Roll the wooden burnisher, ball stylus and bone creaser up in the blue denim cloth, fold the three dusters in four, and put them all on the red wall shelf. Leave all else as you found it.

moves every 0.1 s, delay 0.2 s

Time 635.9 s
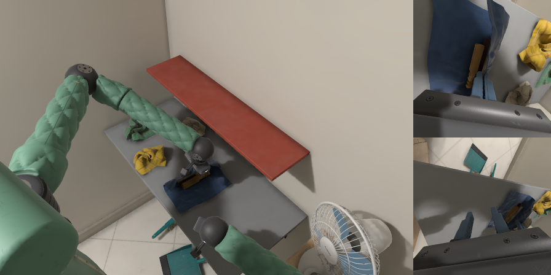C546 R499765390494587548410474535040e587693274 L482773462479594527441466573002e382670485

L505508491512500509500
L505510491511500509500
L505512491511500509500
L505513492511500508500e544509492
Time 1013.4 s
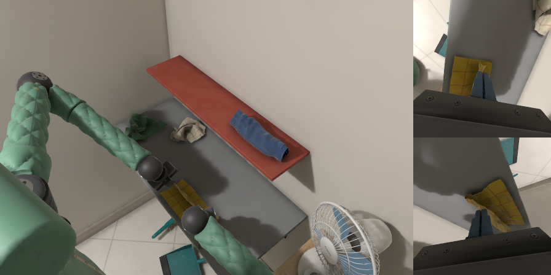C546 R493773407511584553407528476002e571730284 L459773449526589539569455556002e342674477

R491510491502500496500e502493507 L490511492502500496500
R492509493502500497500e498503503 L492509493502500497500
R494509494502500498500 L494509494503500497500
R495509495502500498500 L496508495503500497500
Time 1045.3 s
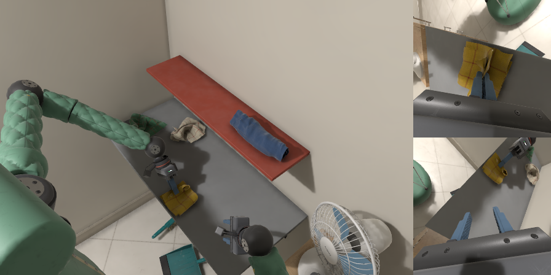C546 R513754384465576554501442582049e568740237 L464785443538580453450560562004e333680473

L498502500495500495500
L498502501494499495500
L498502501494499496500
L499501500495500496500
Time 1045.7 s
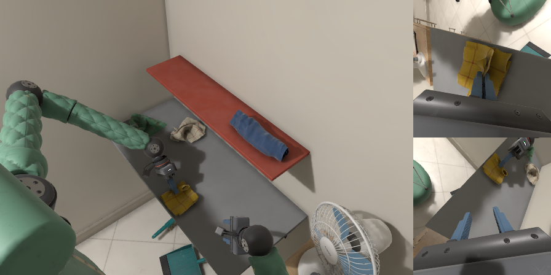C546 R513754384465576554501442582049e568740237 L463785443541575449453566559003e332680472

L499500500497500497500
L499500500499500498500
hold
hold
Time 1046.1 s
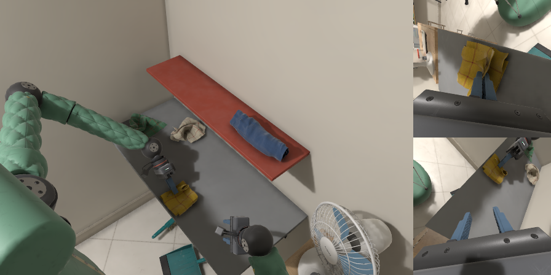C546 R513754384465576554501442582049e568740237 L463787444546569444456572554003e331681472

hold
L500498499
L500497499500500500510
L499496500499500500506
L498496500499500500511
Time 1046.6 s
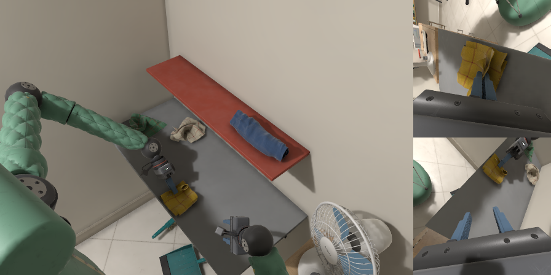C546 R513754384465576554501442582049e568740237 L463787444546569444457573553003e331681472

L497496502
L496496504
L494496507
L492497508
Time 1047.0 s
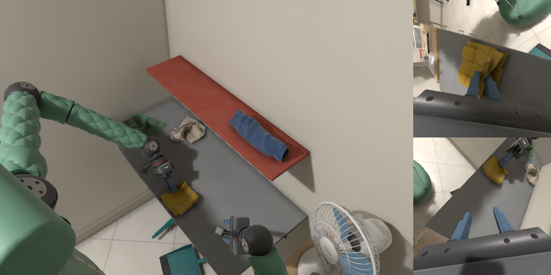C546 R513754384465576554501442582049e568740237 L462786445546568443457573553013e330681472

L491497509500501500500
L491497510
L491496511501500501500
L491495510502500502507
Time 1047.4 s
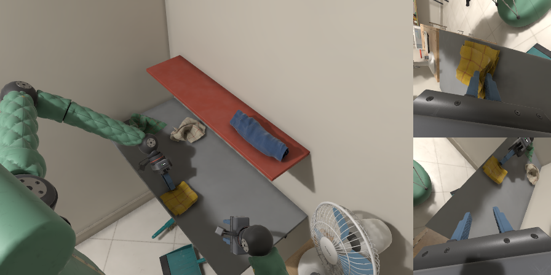C546 R513754384465576554501442582049e568740237 L459785449546568443457573553014e328679471

L492490509505500504500
L493486508508500506509
L494483507509500507500
L494484505509500507500
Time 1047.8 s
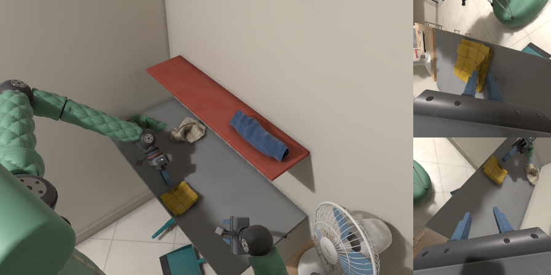C546 R513754384465576554501442582049e568740237 L455783454543573446454569556030e325677470

L496487504507500505500
L498492502504500503500
hold
L500498499
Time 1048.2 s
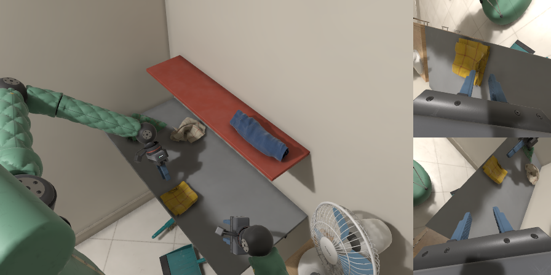C546 R513754384465576554501442582049e568740237 L453777456536581454449558563030e322674468

hold
hold
L501497496501500501500
L504497493503500502500
L509497487506500504500
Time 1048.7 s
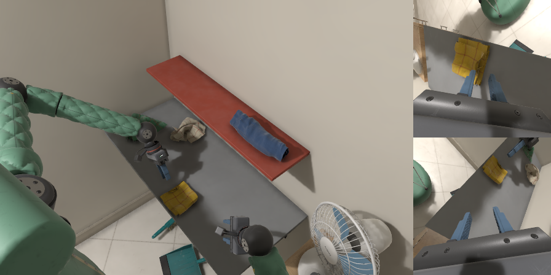C546 R513754384465576554501442582049e568740237 L453777456536582455448557564030e322674468

L514497482509500507504
L518496478512500509500e529508513
L519496476513501510506e535508515
L519496476514501510500
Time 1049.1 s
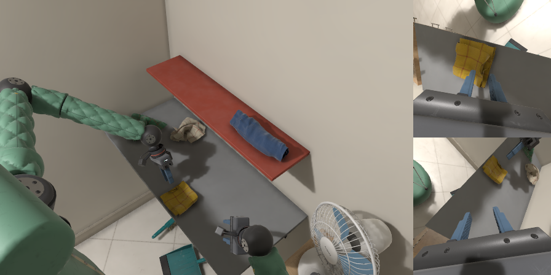C546 R513754384465576554501442582049e568740237 L458776451529588463444547569032e326675470

L519498476514500510500
L519500476514500510500
L518502477513500510503
L517504478513500510500
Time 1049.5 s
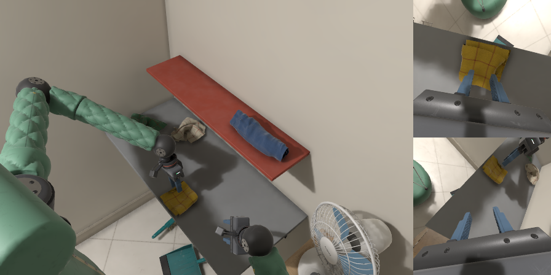C546 R513754384465576554501442582049e568740237 L466776442515597481439524576036e340679476

L516505479512500509500
L514508481510500508500e551512508
L510510485508500506500
L507512490505500504500
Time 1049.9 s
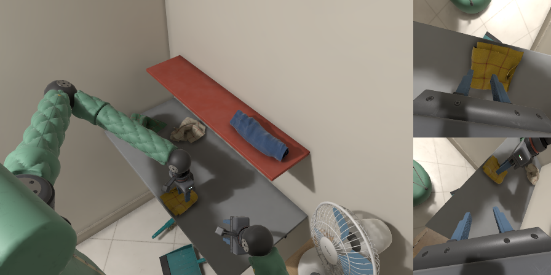C546 R513754384465576554501442582049e568740237 L474778433501600499437502578039e360685481

L504514493
L502514496
L500511497
L500506498
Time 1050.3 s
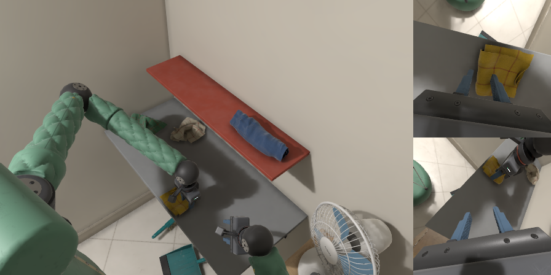C546 R513754384465576554501442582049e568740237 L476784430496600505437494578039e372689482

L500503499
hold
hold
hold
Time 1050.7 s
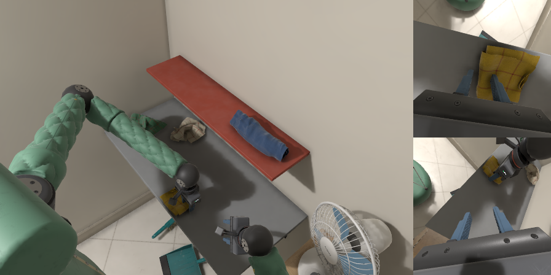C546 R513754384465576554501442582049e568740237 L477787429496600504438494578039e373691482

L499500499
L500501499
L500502499
L500503499
L499503499
L499503498
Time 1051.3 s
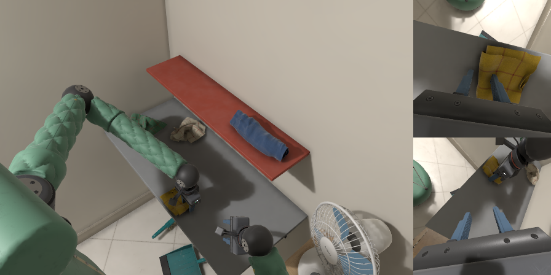C546 R513754384465576554501442582049e568740237 L477788430496600504438494578039e373691482

L500503498
L500503499
hold
L500498499
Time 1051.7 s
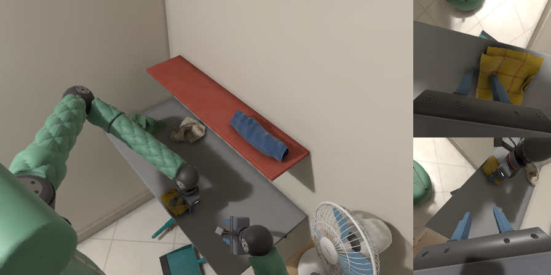C546 R513754384465576554501442582049e568740237 L477790429496600504438494578039e374692482

hold
hold
L499499498
hold
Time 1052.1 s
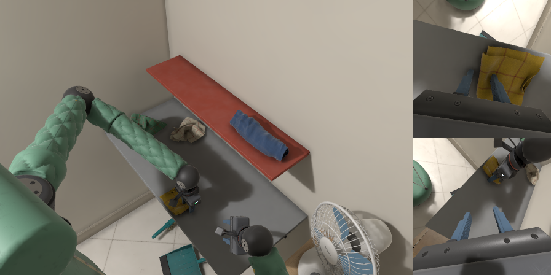C546 R513754384465576554501442582049e568740237 L477790430496600504438494578039e374692482

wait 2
L499500499
L499500499501500500497
L499500500
L499501500500500500495
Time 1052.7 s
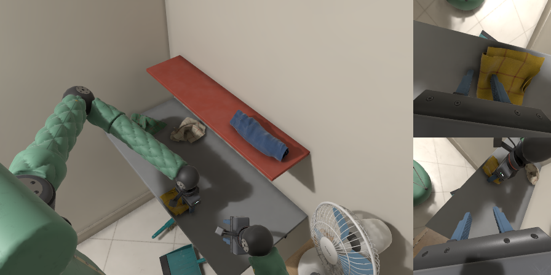C546 R513754384465576554501442582049e568740237 L477790429496600504438494578039e374692482

L499501500500500500500
L498501500501500501496
L498501501
L499501501500500500495
